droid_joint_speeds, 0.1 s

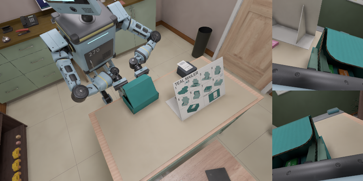R joints 84 17 -107 114 -16 -115 113, 480 -76 136, 94 -24 -23, -27 -96 -8, 3. L joints 72 40 -92 121 -29 -76 97, 518 124 138, 97 -11 -22, -11 -99 5, 3. Torso joints 442. Base. Camera 995 -343 917, -50 35 -79, 67 74 -10

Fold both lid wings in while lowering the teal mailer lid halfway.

[-0.30, 0.04, -0.02, -0.15, -0.44, 0.12, -0.12, 0.97, -0.15, 0.08, -0.14, -0.16, -0.45, 0.23, 0.24, 0.97, 0.005, 0.000, 0.000, 0.00]
